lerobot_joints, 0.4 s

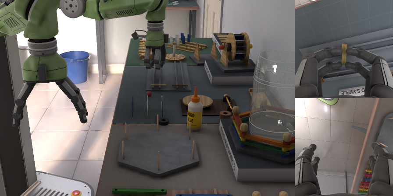R joints 30 -12 86 34 128 137 71, 461 -417 129, 0 0 -100, 89 45 0, 126, tips 18 -74 147, 18 74 147, -18 74 147, -18 -74 147. L joints 5 -22 75 47 44 -124 -48, 482 233 41, 1 0 -100, -7 100 0, 6, tips 19 11 130, 18 -10 130, -18 -11 130, -18 11 130. Torso joints 716. Base. Camera 951 -1079 503, -33 86 -39, 93 35 -1
{"right_j1.pos": 30.0, "right_j2.pos": -12.3, "right_j3.pos": 85.7, "right_j4.pos": 34.1, "right_j5.pos": 128.3, "right_j6.pos": 136.8, "right_j7.pos": 71.4, "right_grip.pos": 100, "right_thumb_x.pos": 18.4, "right_thumb_y.pos": -73.8, "right_thumb_z.pos": 146.7, "right_index_x.pos": 18.4, "right_index_y.pos": 73.7, "right_index_z.pos": 146.7, "right_middle_x.pos": -18.4, "right_middle_y.pos": 73.7, "right_middle_z.pos": 146.7, "right_ring_x.pos": -18.4, "right_ring_y.pos": -73.7, "right_ring_z.pos": 146.7, "left_j1.pos": 5.2, "left_j2.pos": -22.0, "left_j3.pos": 75.1, "left_j4.pos": 47.3, "left_j5.pos": 43.5, "left_j6.pos": -124.3, "left_j7.pos": -48.0, "left_grip.pos": 4, "left_thumb_x.pos": 18.7, "left_thumb_y.pos": 11.2, "left_thumb_z.pos": 129.9, "left_index_x.pos": 18.4, "left_index_y.pos": -10.4, "left_index_z.pos": 130.4, "left_middle_x.pos": -18.4, "left_middle_y.pos": -10.7, "left_middle_z.pos": 130.4, "left_ring_x.pos": -18.4, "left_ring_y.pos": 10.9, "left_ring_z.pos": 130.4, "t1.pos": 715.8, "forward.pos": 0.0, "left.pos": 0.0, "turn_left.pos": 0.0}

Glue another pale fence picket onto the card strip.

{"right_j1.pos": 29.9, "right_j2.pos": -12.2, "right_j3.pos": 85.6, "right_j4.pos": 34.0, "right_j5.pos": 128.3, "right_j6.pos": 136.8, "right_j7.pos": 71.5, "right_grip.pos": 100, "right_thumb_x.pos": 18.4, "right_thumb_y.pos": -73.8, "right_thumb_z.pos": 146.7, "right_index_x.pos": 18.4, "right_index_y.pos": 73.6, "right_index_z.pos": 146.7, "right_middle_x.pos": -18.4, "right_middle_y.pos": 73.6, "right_middle_z.pos": 146.7, "right_ring_x.pos": -18.4, "right_ring_y.pos": -73.6, "right_ring_z.pos": 146.7, "left_j1.pos": 19.7, "left_j2.pos": -30.3, "left_j3.pos": 83.5, "left_j4.pos": 47.6, "left_j5.pos": 44.3, "left_j6.pos": -125.5, "left_j7.pos": -27.5, "left_grip.pos": 0, "left_thumb_x.pos": 18.7, "left_thumb_y.pos": 8.4, "left_thumb_z.pos": 128.0, "left_index_x.pos": 18.4, "left_index_y.pos": -5.5, "left_index_z.pos": 128.3, "left_middle_x.pos": -18.4, "left_middle_y.pos": -6.0, "left_middle_z.pos": 127.3, "left_ring_x.pos": -18.4, "left_ring_y.pos": 5.4, "left_ring_z.pos": 127.3, "t1.pos": 715.8, "forward.pos": -0.1, "left.pos": 0.1, "turn_left.pos": 0.0}
